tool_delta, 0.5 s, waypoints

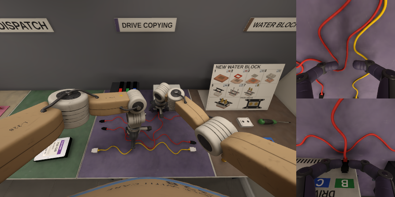R 63 620 407, -1 98 19, -100 -1 -2, 10, tips 0 -14 130, 0 13 130. L -89 636 238, -16 99 -2, 13 0 -99, 26, tips 0 21 130, 0 -21 131. Base. Head 0 50. Camera 658, 0 77 64, 100 0 0

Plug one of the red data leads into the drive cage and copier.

R498500500500500500490t500523484i500466464 L498483502495500471501t500500500i500500500
